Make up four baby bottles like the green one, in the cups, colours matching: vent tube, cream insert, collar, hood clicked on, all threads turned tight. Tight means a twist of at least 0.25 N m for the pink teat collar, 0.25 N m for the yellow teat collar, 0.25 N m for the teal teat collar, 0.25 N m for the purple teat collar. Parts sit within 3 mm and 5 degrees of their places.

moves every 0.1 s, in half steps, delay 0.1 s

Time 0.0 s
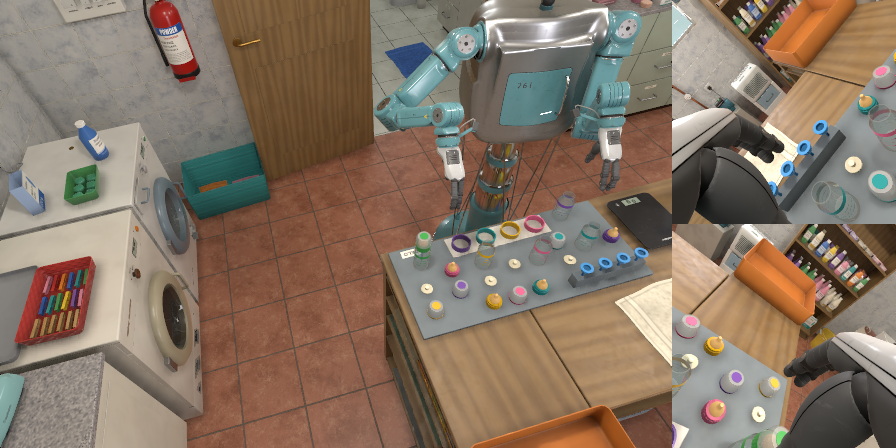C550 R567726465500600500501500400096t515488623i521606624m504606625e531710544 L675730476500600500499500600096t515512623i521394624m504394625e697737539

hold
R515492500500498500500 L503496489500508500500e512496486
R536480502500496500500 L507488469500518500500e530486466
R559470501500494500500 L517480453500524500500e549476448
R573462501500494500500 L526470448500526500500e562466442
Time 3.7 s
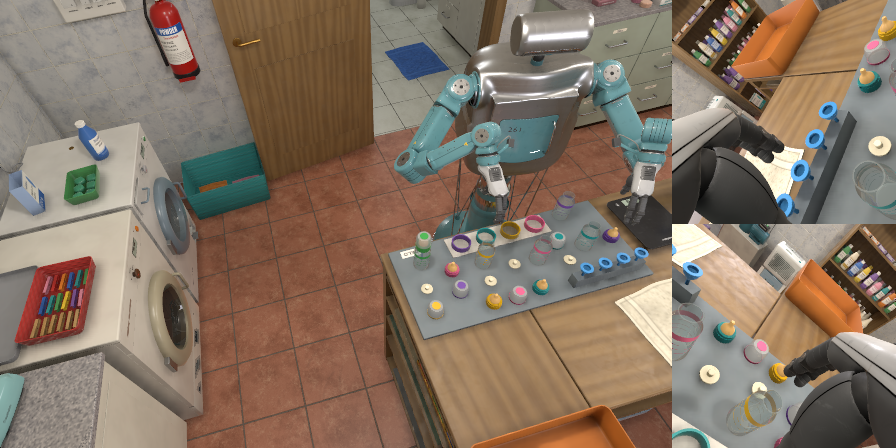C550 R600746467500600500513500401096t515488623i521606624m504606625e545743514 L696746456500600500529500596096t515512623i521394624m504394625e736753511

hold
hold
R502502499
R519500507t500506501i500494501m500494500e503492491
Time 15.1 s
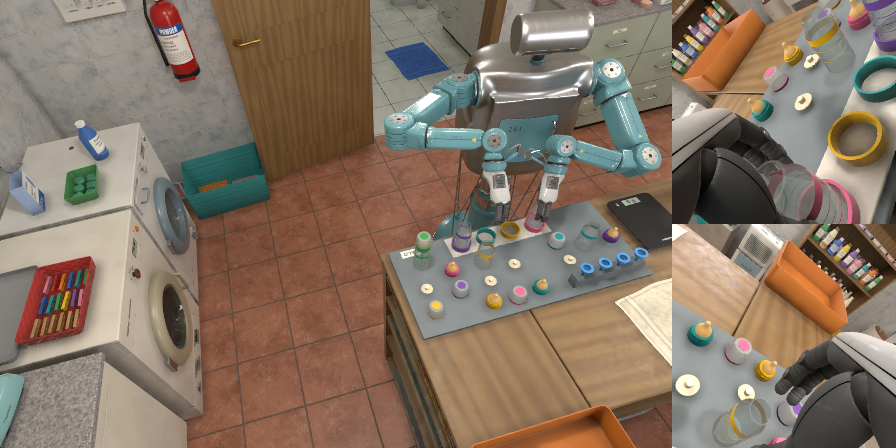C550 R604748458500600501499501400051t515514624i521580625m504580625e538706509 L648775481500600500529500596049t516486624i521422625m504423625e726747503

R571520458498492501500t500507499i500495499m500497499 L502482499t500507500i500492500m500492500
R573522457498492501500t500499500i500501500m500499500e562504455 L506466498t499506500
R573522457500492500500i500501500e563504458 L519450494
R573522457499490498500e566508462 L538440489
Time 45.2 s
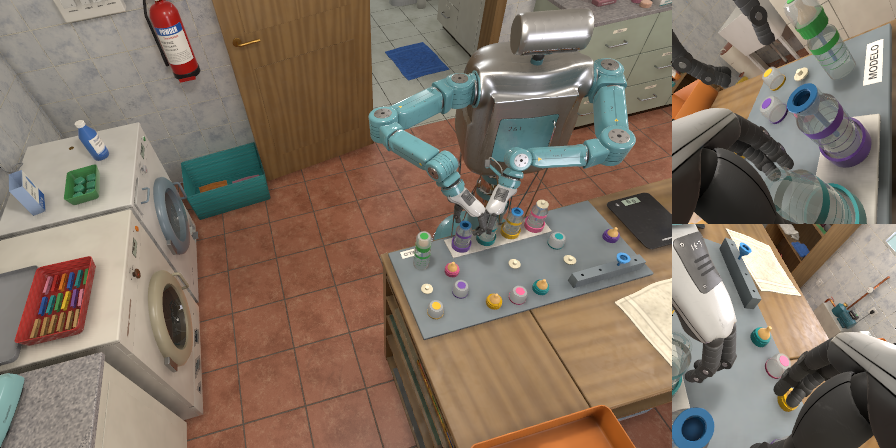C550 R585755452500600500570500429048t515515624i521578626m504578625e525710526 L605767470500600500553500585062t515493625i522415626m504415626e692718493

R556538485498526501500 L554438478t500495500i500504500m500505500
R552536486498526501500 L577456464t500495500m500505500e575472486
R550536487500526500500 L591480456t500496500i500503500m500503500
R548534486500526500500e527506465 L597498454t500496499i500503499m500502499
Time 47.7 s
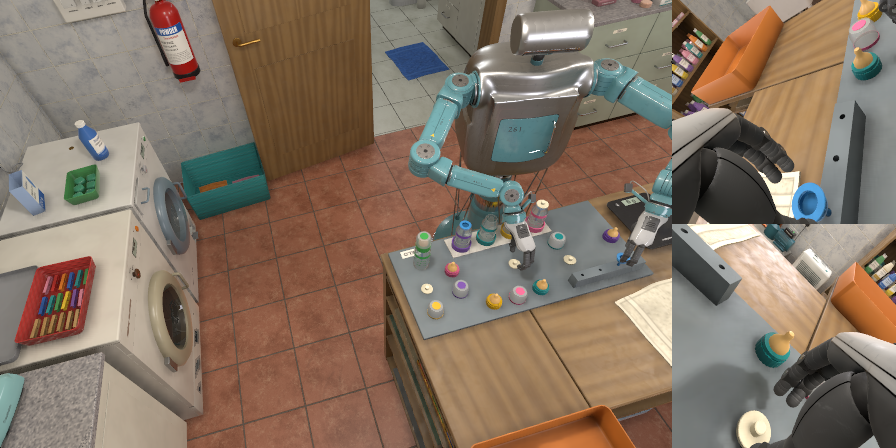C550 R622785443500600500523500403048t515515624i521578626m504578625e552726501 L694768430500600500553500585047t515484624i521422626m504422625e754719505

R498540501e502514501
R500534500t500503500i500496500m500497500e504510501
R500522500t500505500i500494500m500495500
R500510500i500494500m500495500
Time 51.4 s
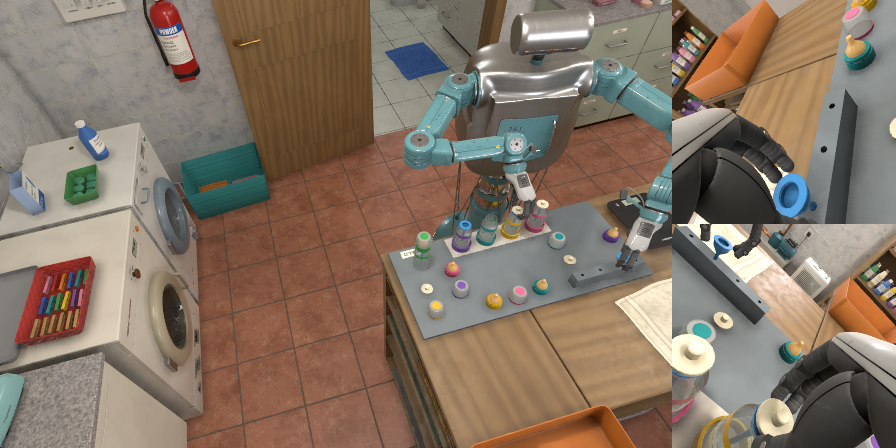C550 R627764475500600500523500403033t515522625i521571626m504569625e548716502 L694775430500600500553500585047t515484624i521422626m504422625e753722506

hold
R500500500t500501500i500499500
Rt500501500i500501500
Rt500499500m500501500
Rt500498500i500502500m500502500
Rt500497500i500502500m500503500
R500496500t500497500i500503500m500504500
R500478500t500494500i500507500m500507501
R501460498t500496500
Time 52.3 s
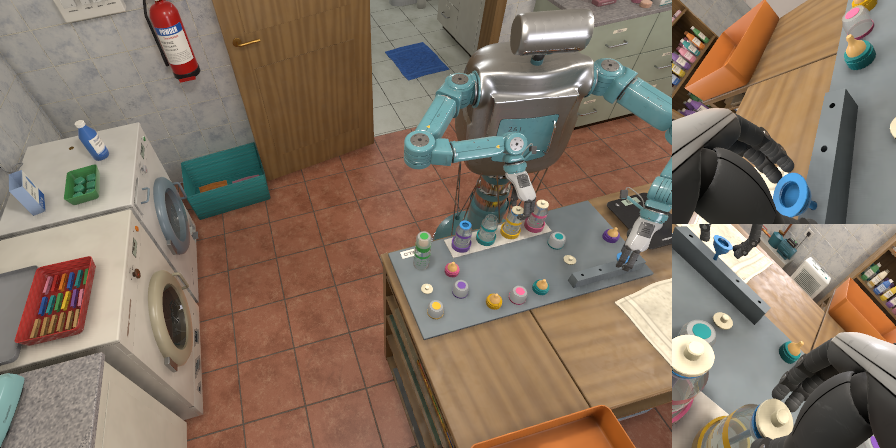C550 R627761475500600500523500403044t515517625i521576626m504576625e548715502 L694775430500600500553500585047t515484624i521422626m504422625e753722506

R503462482e503474495
R506476465e507480494 Lt500497500i500503500m500503500
R506496458e507494494 L499502498t500495500i500505500m500505500
R506512463 Li500505500m500505500
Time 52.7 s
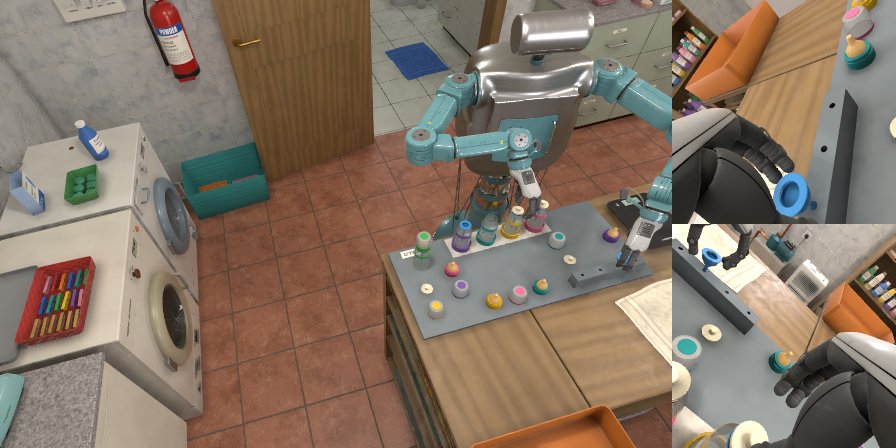C550 R628758468500600500523500403047t515516625i521579626m504578626e549711501 L694776430500600500553500585040t515481624i521426626m504426625e753722506

R503524480 Lt500496500i500506500m500505500
R500528494 Lt500496500i500506500m500505500
R500530500 Lt500496500i500506500m500505500
R499534502 Lt500496500i500506500m500505500
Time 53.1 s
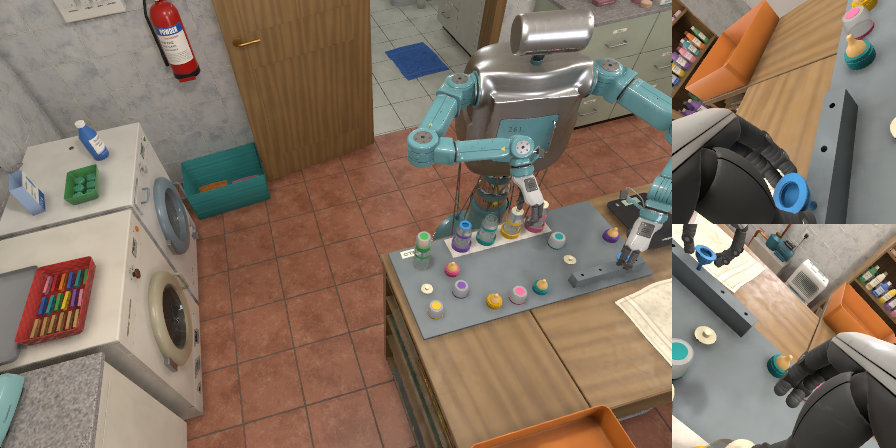C550 R629760466500600500523500403049t514514624i521579626m504578626e550713500 L694775430500600499553500585030t515477625i521432626m504431625e753722506

R499538502500500500500 Lt500496500i500506500m500505500
R496540501 L499500498t500501500i500501500m500505500
L499486498t500497499i500503499m500501499
R495536504t503503501 L501468496m500499499
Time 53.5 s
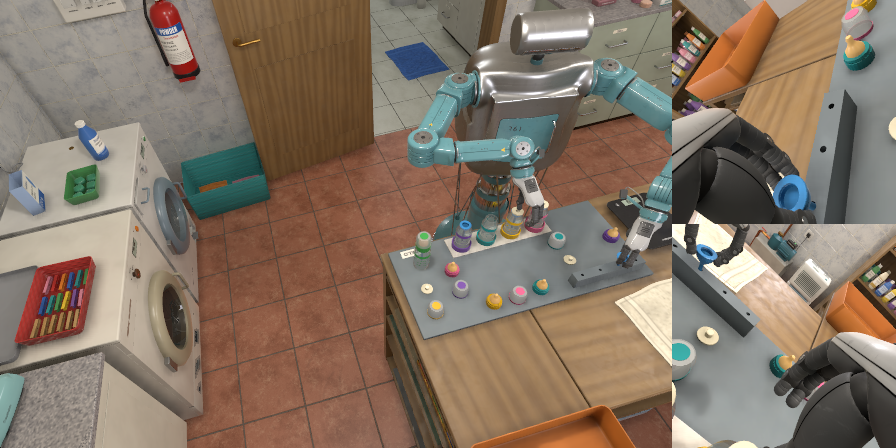C550 R629760466500600502523502403050t513513624i521579626m504578626e550714500 L693774431500600499553501585029t515478625i521434626m504434626e753722506

R495518504t504503501 L499450496t500495499
R495498504t504503501 L498442499
R494480500494502500500t504502501 L494448502502500499500
R488468495 L486458508e496474495
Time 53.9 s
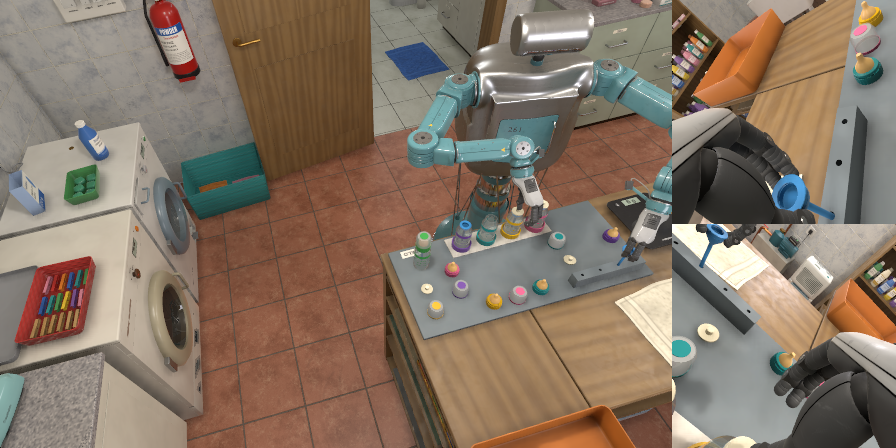C550 R628758466500600501522501403047t517516625i521579626m504578626e550713501 L693762430500600500553500585028t515476624i521434626m504433625e754717505

R469480486496508499500t499500500 L465468517e489478491
R446502474498514501500t498499500 L445476525e484484488
R426518462500522500500 L427480534
R413524455500528500500e458506533 L418478539
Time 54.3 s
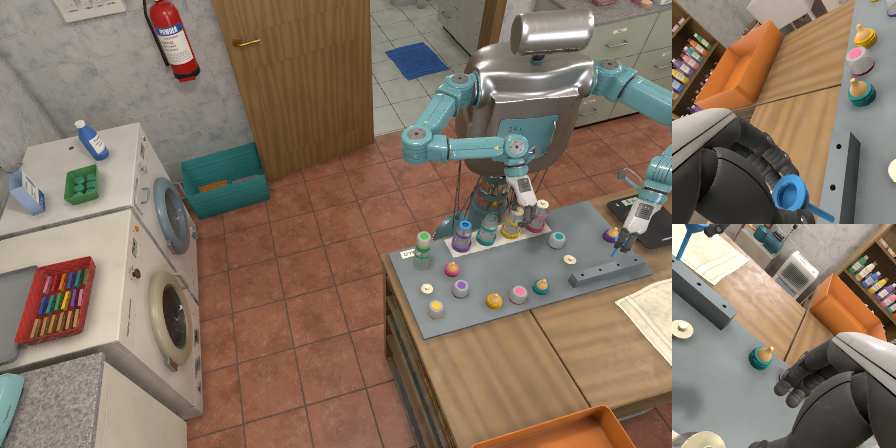C550 R616759460500600500510500401047t516516625i521579626m504578626e544713505 L680757436500600500553500585028t515476624i521434626m504433625e751713503

R411526453500534500500e465504529 L412478541
R417526458500538500500e475508522 L412478541
R426526463500540500500e486510515 L412480541
R433522466498540501500 L412480541
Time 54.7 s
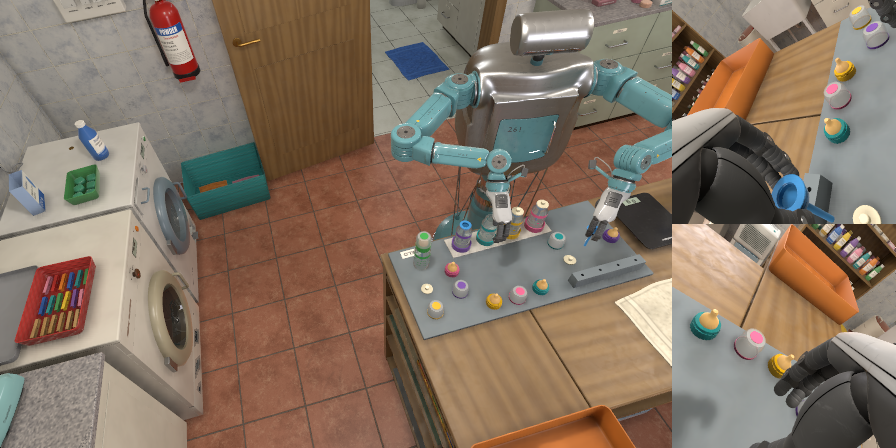C550 R599764451500600501482501402047t516516625i521579626m504578626e538714510 L661752445500600500553500585028t515476624i521434626m504433625e741710497

R438520468498540501500 L411480543
R441520470500540500500 L411478543
R443520471501540502500 L412480541
R445520470499538502500 L412482541
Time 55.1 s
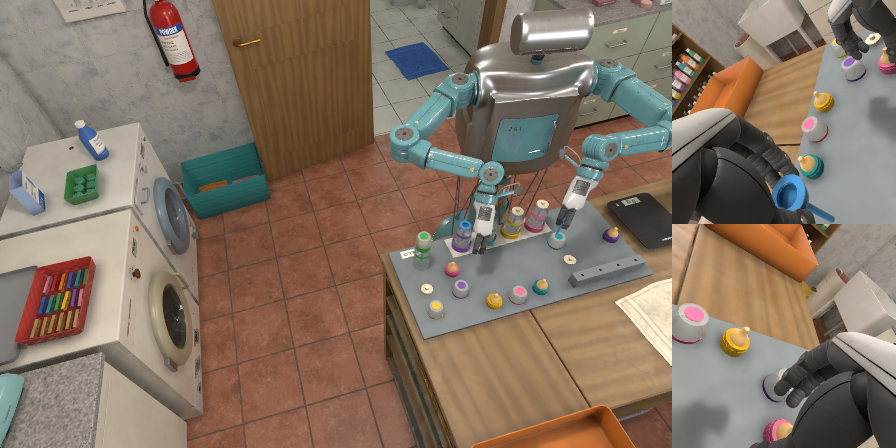C550 R587768445500600501457501410047t516516625i521579626m504578626e538716510 L644748453500600500553500585028t515476624i521434626m504433625e727708493

R443520471498538501500 L412480541e423480487
R439520470500540500500e507504494 L411480543e422476492
R436522467500540500500e510502491 L411482543
R430524462498538501500 L412484541
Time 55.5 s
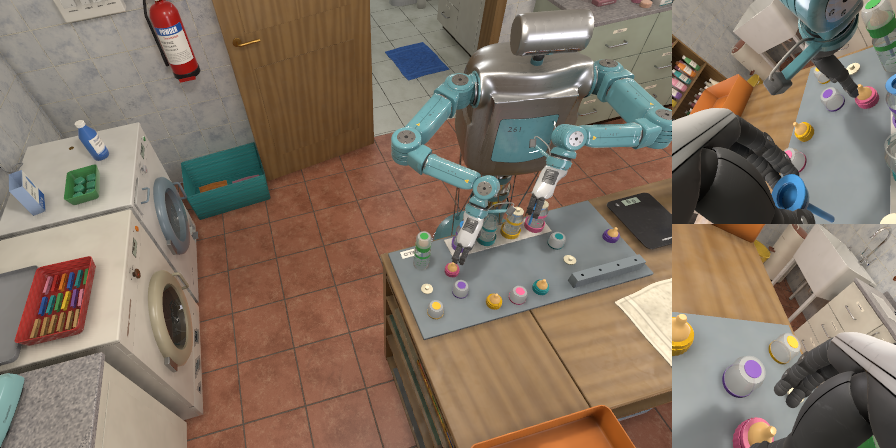C550 R574772438500600500433501426047t516516625i521579626m504578626e539718509 L625744462500600500553499585028t515476624i521434626m504433625e710704491

R421528459500538500500 L416486540e423472508
R414530457500536500500 L422488538e427464513
R414534457498530501500 L436492530e439476514
R422534461499524502500 L452500523
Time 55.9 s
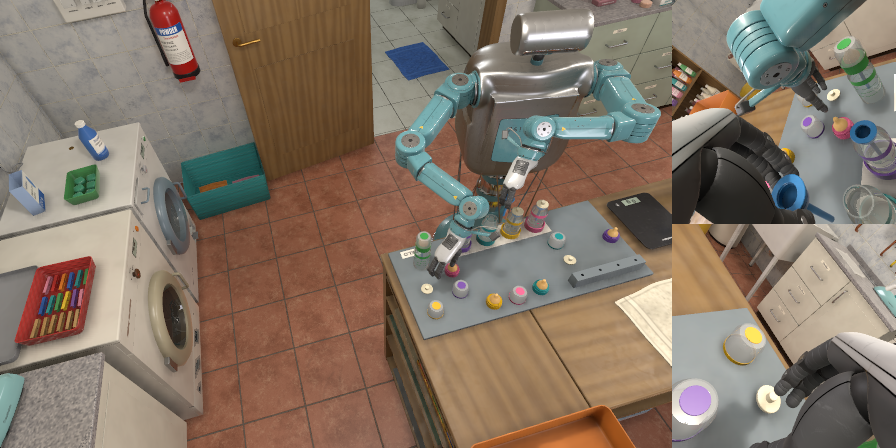C550 R557779429501600500416501446047t516516625i521579626m504578626e543720507 L608741469500600500553500585028t515476624i521434626m504433625e694698493

R441530470501514502500 L472512512
R465526481500508500500 L491518505
R484514490 L501514502
R497504497
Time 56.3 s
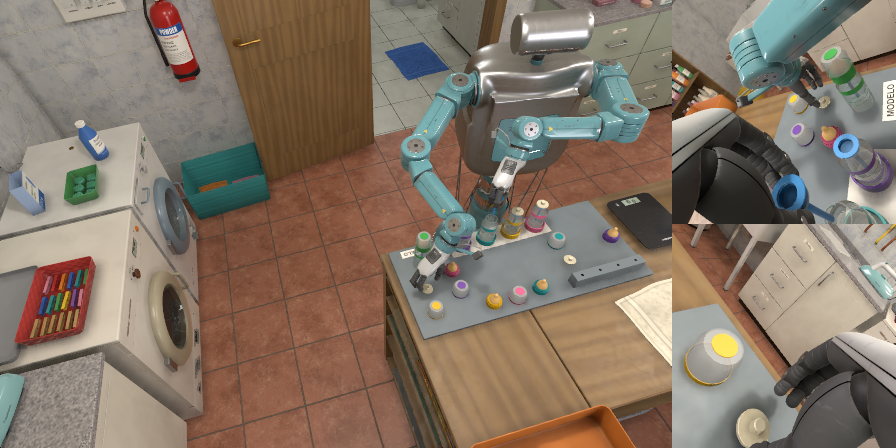C550 R548784424501600501412501453047t516516625i521579626m504578626e546723504 L604744471500600500553500585028t515476624i521434626m504433625e691699494

R500500500 Lt502497500m500501500
hold
R500504500 L498502499
R501518502 L498516499
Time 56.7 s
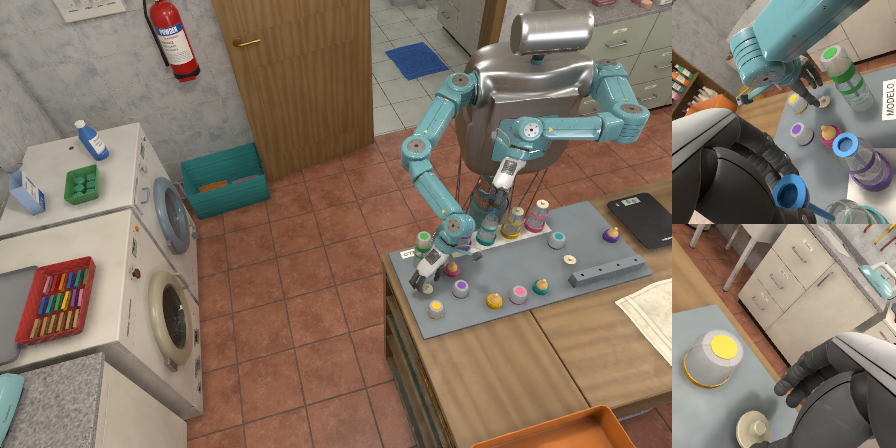C550 R548784424500600500412501453047t516516625i521579626m504578626e546723505 L604744471500600500553500585027t516476625i521434626m504433625e691699494

R501534502 L498532499t500498499
R500540500 L498548499
R500536500t500503500i500496500m500496500 L499558498
R500522500t500506500i500494500m500494500 L500560500t499498500
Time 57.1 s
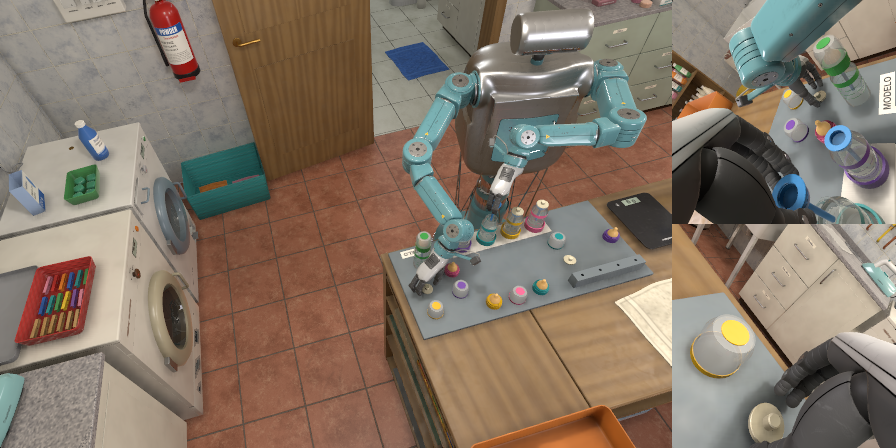C550 R548792424500600500412500453044t516517625i521577626m504576626e548726504 L604755471500600500553500585028t516476624i521434626m504433625e691705493

R500508500i500494500 L500556500
Rt499506499i500493499m500494499 L500544500
Rt499505499i500493499m500494499 L500534500t500498500i500501500
Rt500505500i500493500m500495500 L500522500t500499500e500522500
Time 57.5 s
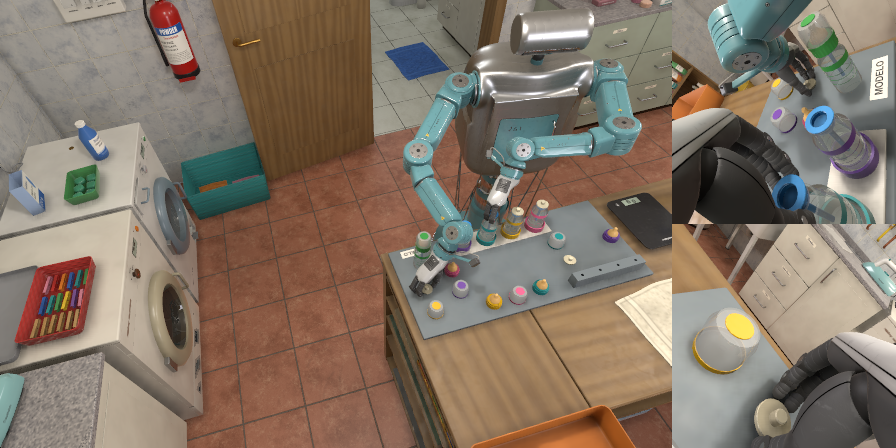C550 R547792424500600500412500453033t515523624i521572625m504569625e548727504 L604764471500600500553500585028t515477624i521434626m504433625e691711493

Rt500499500i500495500m501500500 L500514500t500501500i500499500m500499500e504524501
R500504500500500500500i500494500m500501500 L502510499t500502500i500499500m500498500
R502502499t500502499i500497499m500499499 L502512499t500502500i500498500m500497501
R502488501t500505499i500497499 Lt500503500i500497500m500497501
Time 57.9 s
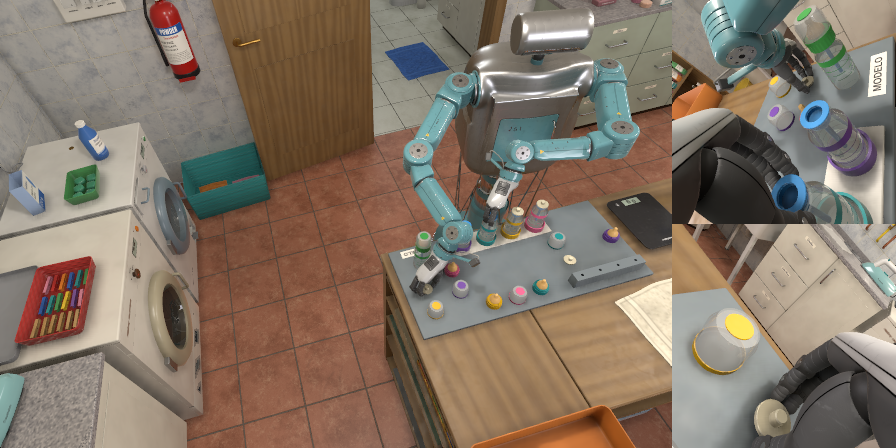C550 R548792424500600500412500453032t515522624i521570626m504569625e548727504 L604766471500600500553500585033t515480625i522432626m504431625e691714493

R502468501m500498500 L500502500t500505500i500492500m500493501
R501442502500502500500t500504500 L500482500t500509500i500488500m500489500
R504428505500504500500e485462500 L504464499t500506500i500491500m500492500
R510416514502506499500 L517452493t500502500i500496500
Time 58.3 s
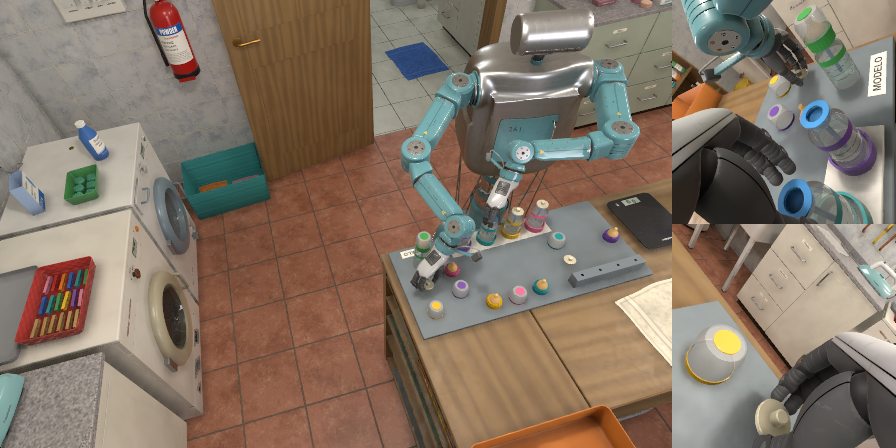C550 R548782425500600500411500454032t515523625i521570625m504569625e545722505 L604762471500600500553500585050t515487625i522422626m504422625e691712493

R518410520502508499500 L535454483t500498500
R528410529500510500500 L558474472500504500500
R535418540500512500500 L577500464500506500500
R544430549502514499500 L590518459500508500500
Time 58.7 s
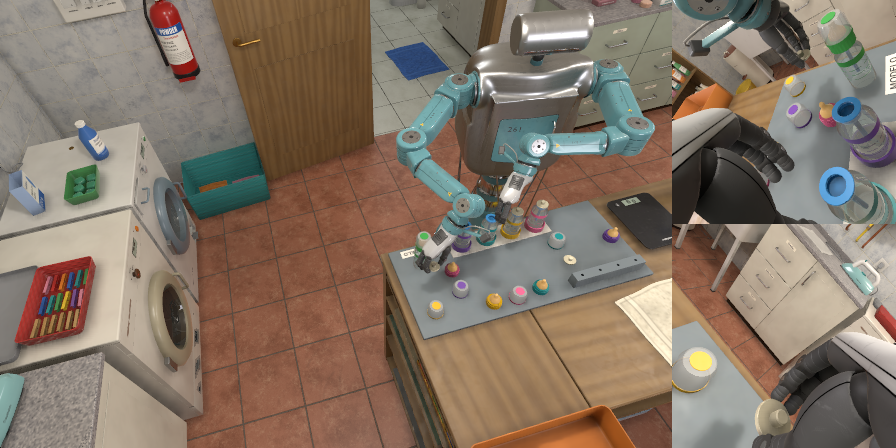C550 R555761433500600499408500462031t515523625i521570625m504569626e542714506 L618757464500600500555500583049t515485625i522421626m504421625e703710491

R553444559502514499500e495476504 L593528456500510500500
R560458568502514499500e498472501 L595532455500514500500
R563470571502514499500e500464500 L596534457500516500500
R565480572502512499500e505456496 L593536456500516500500
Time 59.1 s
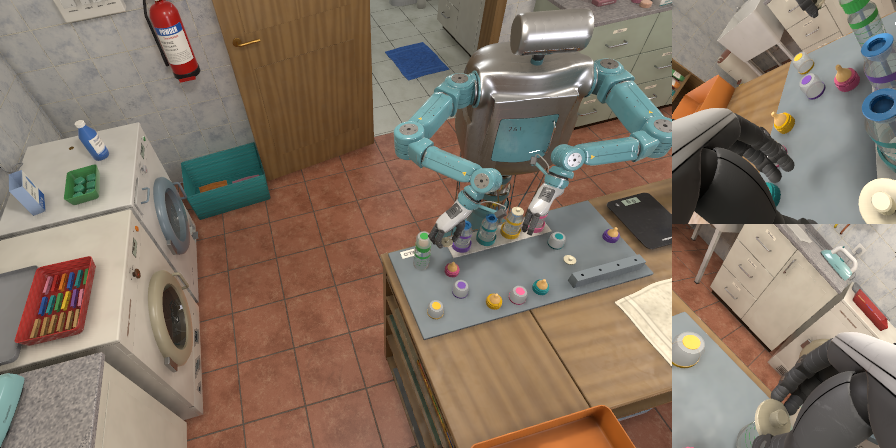C550 R567752447500600499404500471031t515523625i521570625m504569626e541708507 L639764455500600500564500577049t515485625i522421626m504421625e723715492

R566484574502510499500e509452495 L591538456502514499500
R563490573502508499500e515450494 L589542457502512499500
R557496566502506499500e519452492 L588546459500512500500
R545512551502506499500e517464493 L575554465500510500500
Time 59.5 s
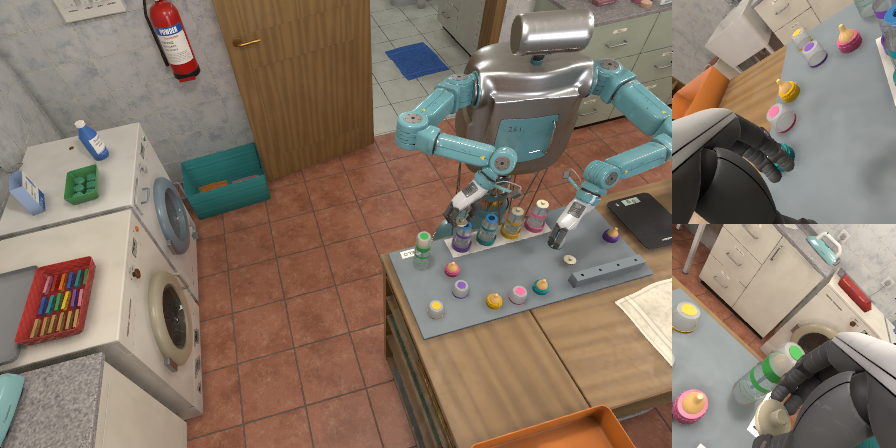C550 R579750460500600499403500476031t515523625i521570625m504569626e543698506 L656772447500600500570500571049t515485625i522421626m504421625e738719497

R532528536e518482490 L558558472499506498500
R518534518e516488491 L536552481499504498500
R506532507e511488495 L517542493
R500518500 L506522498
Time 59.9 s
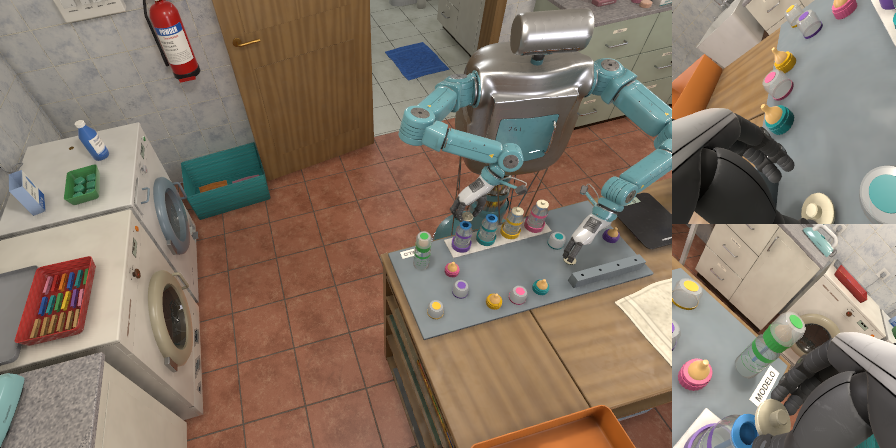C550 R583757465500600500403500477031t515523625i521570625m504569626e546694505 L665783443500600500573500569049t515485625i522421626m504421625e742724499

R500506500 L502506499
hold
hold
R500516500e507494496 L500518500
R500530500e508490493 L500536500
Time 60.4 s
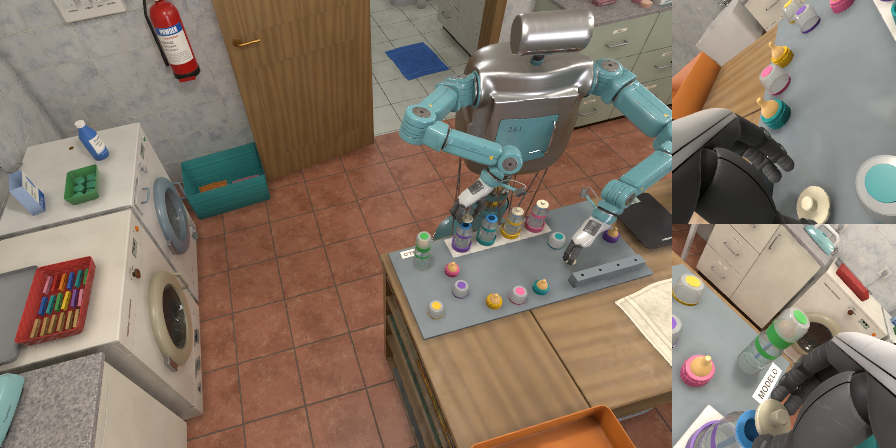C550 R583759465500600500403500477031t515523625i521570625m504569626e546694505 L665785443500600500573500569049t515485625i522421626m504421625e742725499

R499534498 L500542500
R499528498 L500534500
R500518500 L498520501
hold
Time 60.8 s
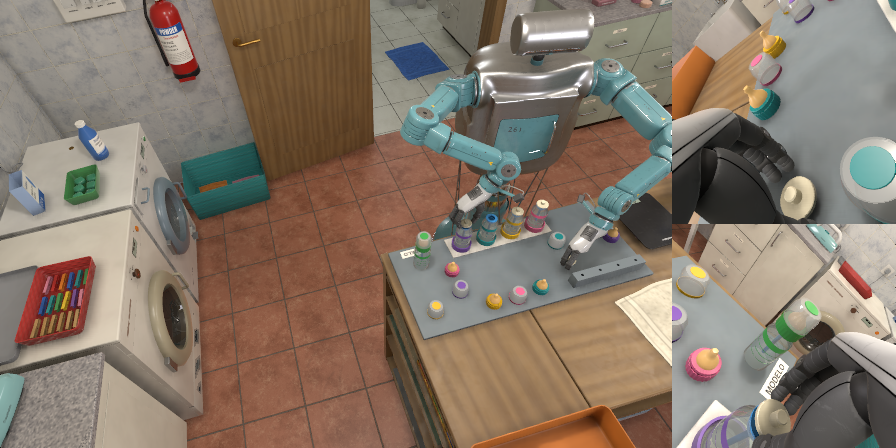C550 R583764465500600500403500477031t515523625i521570625m504569625e547695504 L665792443500600500573499569048t515485625i522421626m504421625e740728500

hold
R500502500 L500502500i499500500
Rt501503500i500499500 Lt500497500i500504500m500503500
Rt500501500m500499500 L500504500t500495500i500506500m500505500
R500500500t500499500i500501500m500501500 Lt500495500m500505500
Rt500499500i500501500m500502500 Lt500495500i500507500m500505500
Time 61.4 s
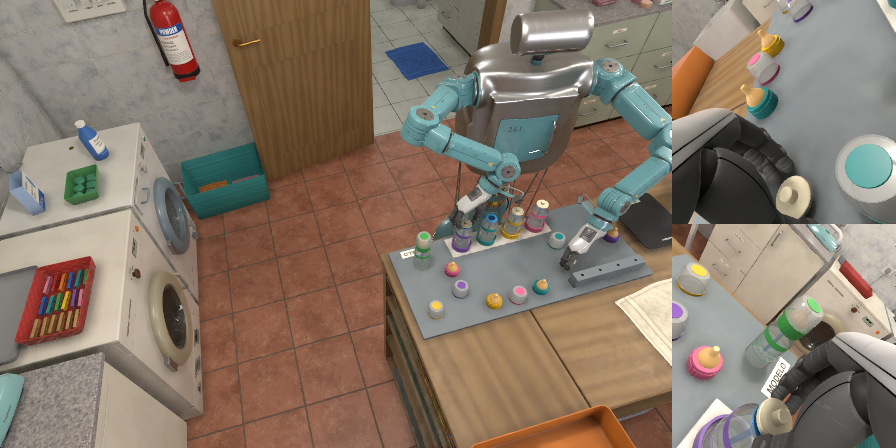C550 R583764465500600500403500477032t515522625i521570626m504569626e547695504 L665792443500600500573500569041t515481625i521424626m504425625e740729500

Rt500498500i500502500m500503500 Lt500496500i500507500m500505500
Rt500497500i500503500m500503500 Lt500495500i500508499m500505500
R500496500t500494500i500506500m500506500 Lt500495500i500509499m500505500
R500478500t500494500i500506500m500507500 Lt499500500i500509499m500501500
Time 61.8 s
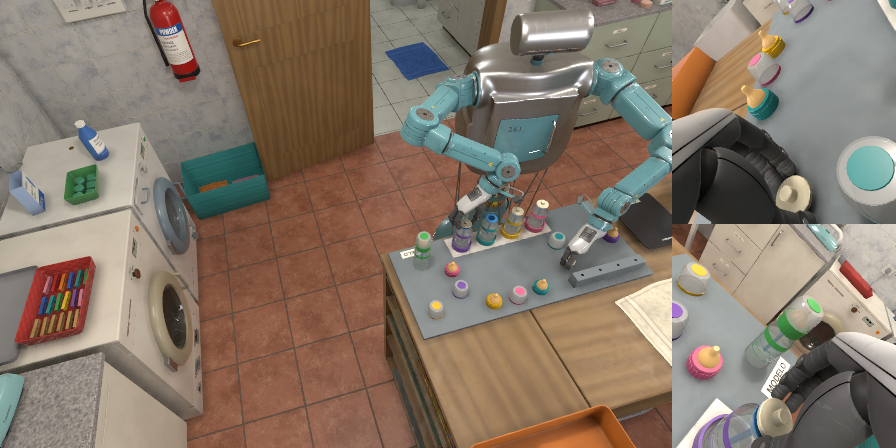C550 R583764465500600500403500477038t515520625i521573626m504572626e547695504 L664792443500600500573500569033t516477625i521429626m504430626e740729500

R498460499 Lt500498499i500501499m500501499
R482462497 L502492499i500501499
R465476494 L501478502t500497499
R458496494 L490460503
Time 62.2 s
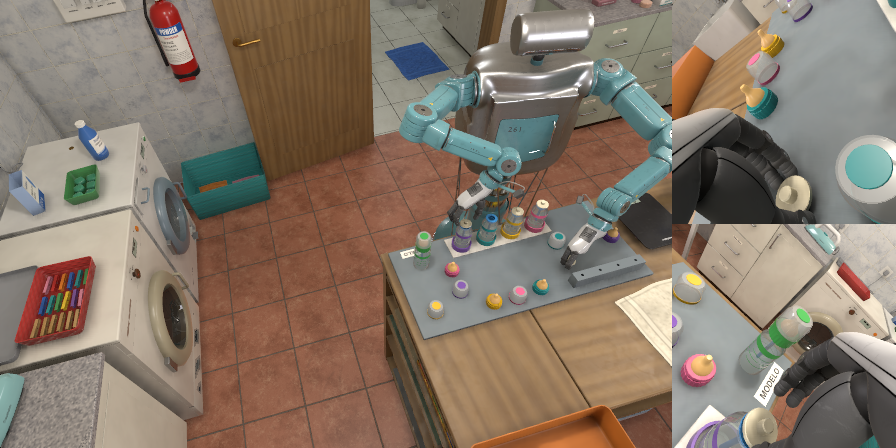C550 R579757465500600500403500477048t515515625i521578626m504578626e544692507 L665790443500600500573500569032t515477624i521431625m504430625e741728500

R463514494 L482452510
R478526496 L467448516
R493530498t500500499 L454446522
R498530501e503506495 L443450525
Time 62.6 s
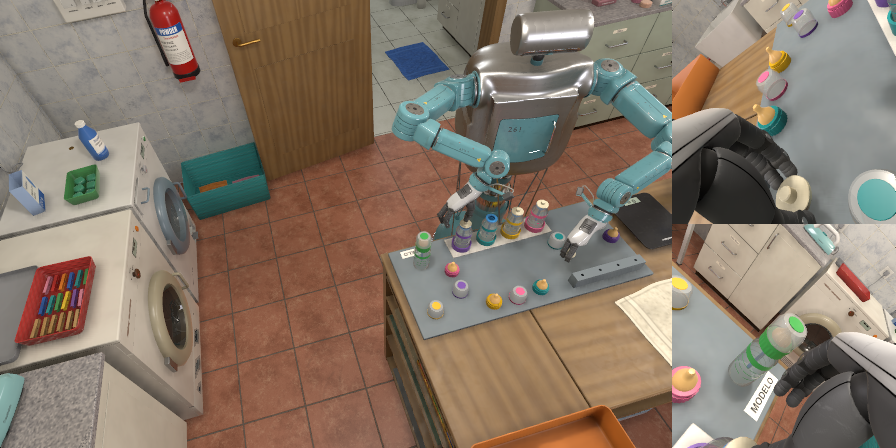C550 R574760464501600500403501477049t515514625i521578626m504578626e541694509 L660781446500600500573500569032t515477624i521431625m504430625e739723498

R498532501t501501500 L439456527
R498536501 L433460528
R499540502t502502501 L431464529
L431466527
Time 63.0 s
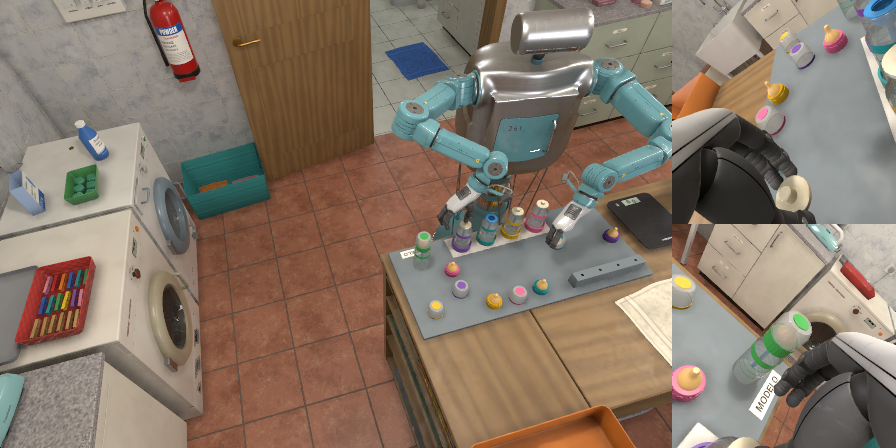C550 R575760463503600499403503477048t513515623i521578626m504578626e540694510 L644770453500600500573500569032t515477624i521431625m504430625e730719494

R497536503 L431468527
R497516503t503501502 L429472527e446480487
R497496503 L428472530e445478489
R496476501 L430470531e441480492
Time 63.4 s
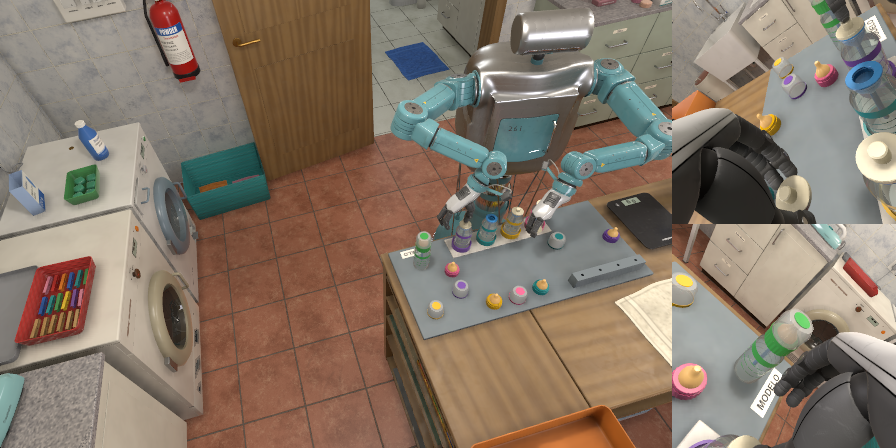C550 R574760464504600500403503477048t515515624i521578626m504578626e540694510 L631764459500600500573500569032t515477624i521431625m504430625e719716491

R494460500500496506500 L431468533e443480496
R481456499499490504500t500500499 L431470533
R463464501499482502500t499499499 L432472531
R452470500501474502500 L438476529
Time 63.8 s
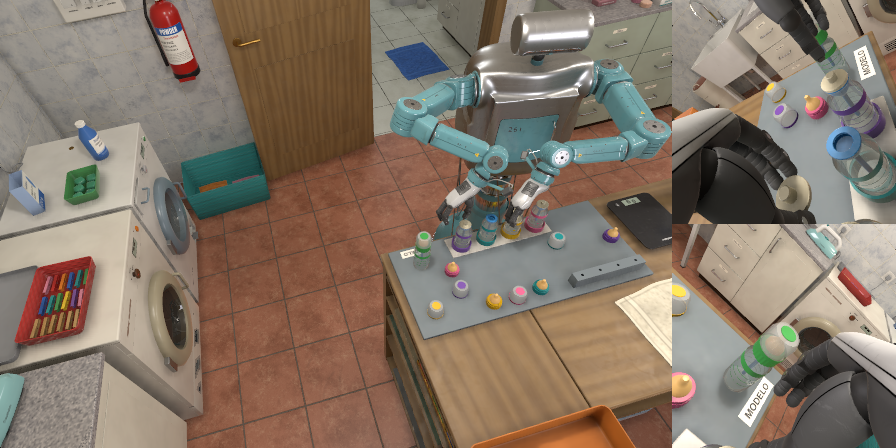C550 R570752464500600500405500470047t516516625i521578626m504578626e537690514 L615757466500600500573499569032t515477624i521431625m504430625e705712491

R448474501500468500500 L445482527
R448476501500468500500 L460492520
R450480500500472500500 L470502513
R458492500500482500500 L485512506
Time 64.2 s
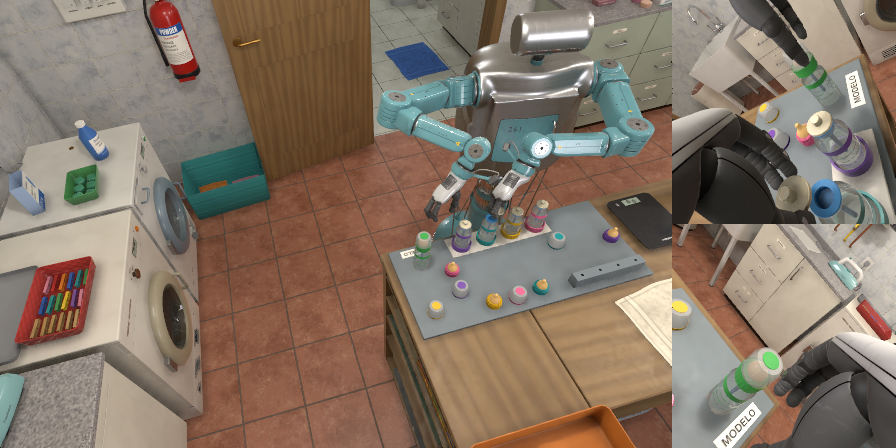C550 R560747464500600500412500452048t515515624i521578626m504578626e527692526 L606755470501600500573499569032t515477624i521431625m504430625e696711492

R466502500500488500500 L494516502
R481502499 L500512500
hold
hold
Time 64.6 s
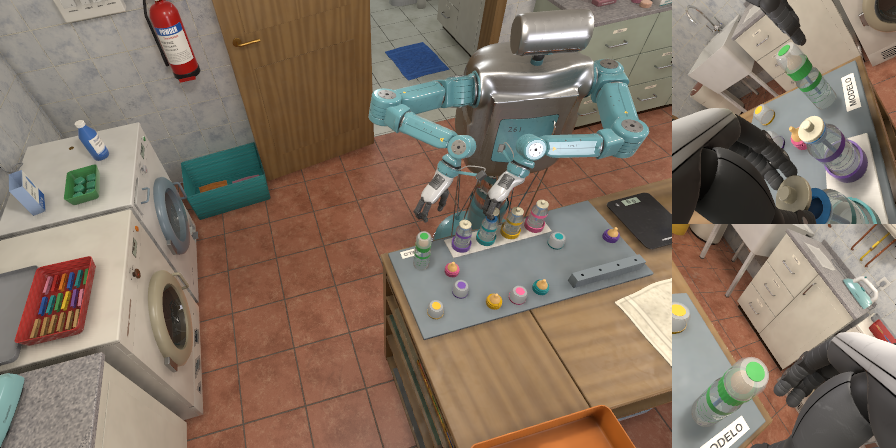C550 R554747464500600500417500445048t515515624i521578626m504578626e524694530 L604757471500600500573500569032t515477624i521431625m504430625e695712492

hold
L502516499
L504532499
L502536499
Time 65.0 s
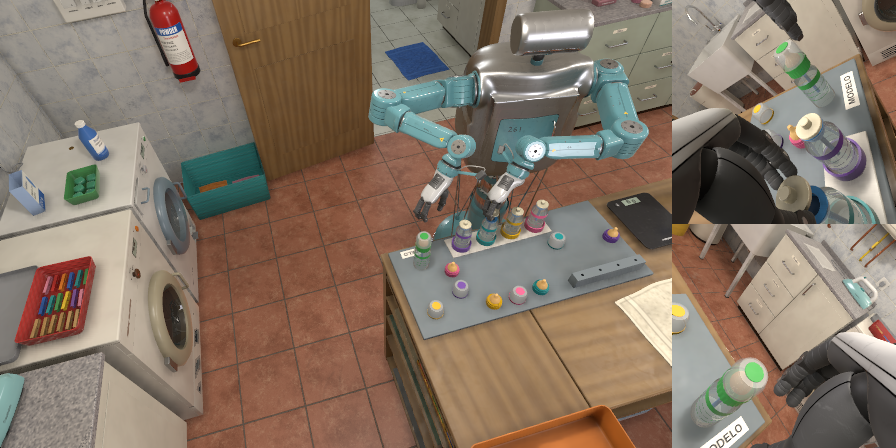C550 R554747464500600500416500445048t515515624i521578626m504578626e524694530 L605761471500600500573499569032t515477624i521431625m504430625e696714492

L500530500
L500518500
L500506500
hold
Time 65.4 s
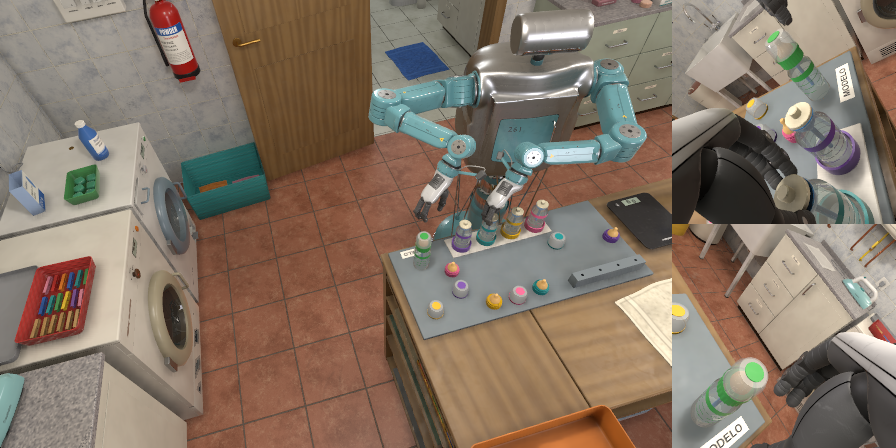C550 R554747464500600500416500445048t515515624i521578626m504578626e524694530 L605764471500600500573500569032t515477624i521431625m504430625e696716492

hold
L500500500t500499500i500501500
Lt500501500i500501500m500501500e502492499
Li500499500m500499500
Lt500502500i500498500m500498500
Lt500502500i500497500m500497500
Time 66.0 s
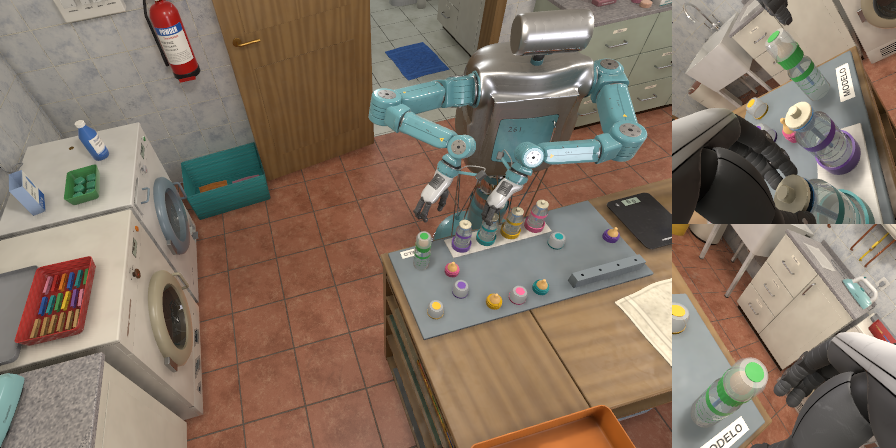C550 R554747464500600500416500445048t515515624i521578626m504578626e524694530 L605764471500600500573500569033t515478624i522430625m504430625e696715492

L500496500t500503500i500496500m500496500
L500478500t500505500i500493500m500493500
L498460499t500505500
L485462486
